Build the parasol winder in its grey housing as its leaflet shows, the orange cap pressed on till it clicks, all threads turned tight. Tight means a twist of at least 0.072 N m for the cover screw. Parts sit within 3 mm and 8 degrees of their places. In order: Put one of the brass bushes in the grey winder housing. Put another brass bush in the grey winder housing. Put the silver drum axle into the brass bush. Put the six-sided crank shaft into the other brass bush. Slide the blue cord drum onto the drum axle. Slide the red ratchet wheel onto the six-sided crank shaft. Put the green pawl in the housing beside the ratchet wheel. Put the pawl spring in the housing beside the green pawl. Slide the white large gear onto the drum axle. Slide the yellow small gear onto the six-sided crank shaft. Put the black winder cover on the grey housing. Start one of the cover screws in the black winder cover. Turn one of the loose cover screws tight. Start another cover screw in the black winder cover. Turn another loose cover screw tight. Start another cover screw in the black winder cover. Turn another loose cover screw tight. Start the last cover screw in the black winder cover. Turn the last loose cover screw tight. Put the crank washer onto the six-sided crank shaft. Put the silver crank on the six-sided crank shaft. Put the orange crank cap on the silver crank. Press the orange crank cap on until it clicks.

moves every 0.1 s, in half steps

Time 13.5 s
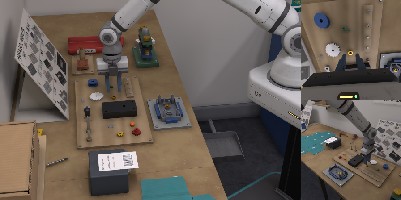C533 R470754645501600500599499515030e538632632

R498516501
R498510501
hold
hold
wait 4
R502510499
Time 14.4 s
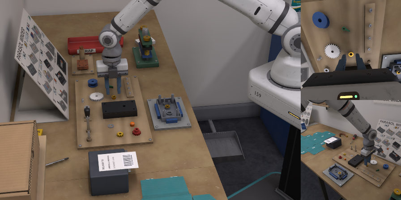C533 R470755645500600500599500515030e537634632

R502520499
R502522499
R500514500
R500508500
R500506500
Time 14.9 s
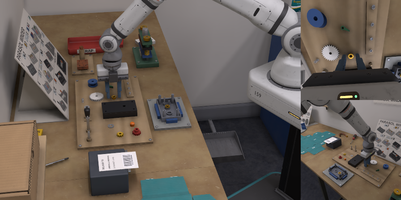C533 R470760645500600500599500515030e536637633

hold
hold
R500500500500500500496
hold
hold
R501500502500500500496
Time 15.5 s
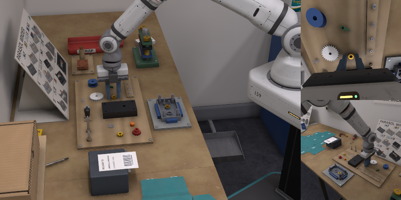C533 R470760645500600500599500515026e536637633

hold
R500500500500500500496
hold
R502500499500500500496
hold
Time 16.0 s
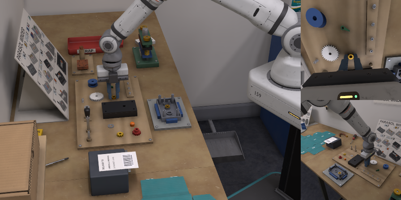C533 R470760645500600500599500515017e536637633

R500500500500500500496
hold
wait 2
R504482499
R512462495
R534450482
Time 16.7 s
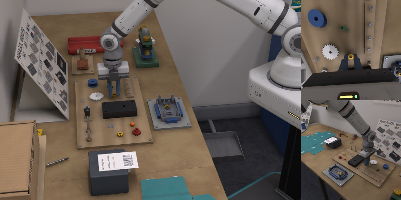C533 R471757644500600500599500515017e537634632

R560450469
R581460460
R591472454
R596484453
R597492451
